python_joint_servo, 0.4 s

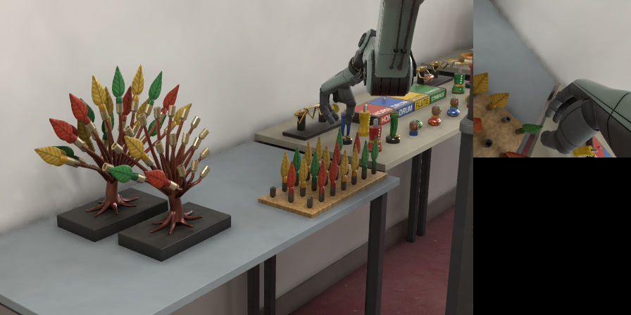R joints 67 29 67 25 -64 -65, 419 -589 155, -5 -25 -97, 98 -20 0, 27, tips 19 33 149, 30 79 150, 8 79 150, -13 48 80. Torso joints 751. Camera -334 1429 780, 45 -83 -33, -88 -47 -1
arm.servo_j([1.163, 0.503, 1.161, 0.431, -1.116, -1.131])
arm.gripper.move(0.027)
arm.move_thumb(0.019, 0.033, 0.149)
arm.move_index(0.030, 0.079, 0.150)
arm.move_middle(0.008, 0.079, 0.150)
arm.move_ring(-0.013, 0.048, 0.080)
torso.move(0.751)

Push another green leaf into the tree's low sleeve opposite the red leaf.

arm.servo_j([1.158, 0.508, 1.094, 0.441, -1.059, -1.154])
arm.gripper.move(0.015)
arm.move_thumb(0.019, 0.040, 0.149)
arm.move_index(0.030, 0.074, 0.150)
arm.move_middle(0.008, 0.074, 0.150)
arm.move_ring(-0.013, 0.048, 0.079)
